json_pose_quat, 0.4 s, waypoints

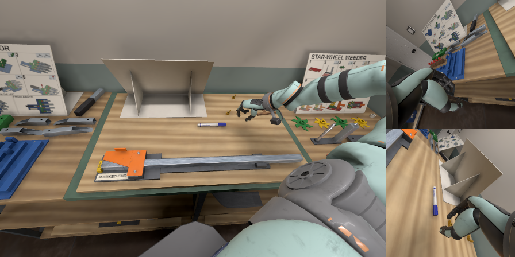R 371 -493 111, 14 -6 -99, 92 37 11, 11, tips 12 22 104, 13 56 105, 5 36 62. L 421 326 147, 0 0 -100, -98 -18 0, 32, tips 13 -17 105, 18 -61 106, 3 -62 106. Base. Head -33 44. Camera 114 -46 548, 53 -40 -75, -55 -84 6
{"right": {"position": [0.371, -0.493, 0.111], "rotation": [0.075, 0.560, 0.825, 0.014], "gripper": 0.011, "thumb": [0.012, 0.022, 0.104], "index": [0.013, 0.056, 0.105], "middle": [0.005, 0.036, 0.062]}, "left": {"position": [0.421, 0.326, 0.147], "rotation": [0.001, 0.767, -0.641, 0.000], "gripper": 0.032, "thumb": [0.013, -0.017, 0.105], "index": [0.018, -0.061, 0.106], "middle": [0.003, -0.062, 0.106]}, "base": [0.000, 0.000, 0.000], "head": [-0.581, 0.761]}

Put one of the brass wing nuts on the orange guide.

{"right": {"position": [0.474, -0.576, 0.116], "rotation": [0.188, 0.653, 0.733, -0.035], "gripper": 0.012, "thumb": [0.012, 0.022, 0.105], "middle": [0.005, 0.036, 0.061]}, "left": {"position": [0.421, 0.326, 0.146], "rotation": [0.002, 0.767, -0.641, 0.000], "middle": [0.003, -0.061, 0.106]}, "head": [-0.579, 0.760]}
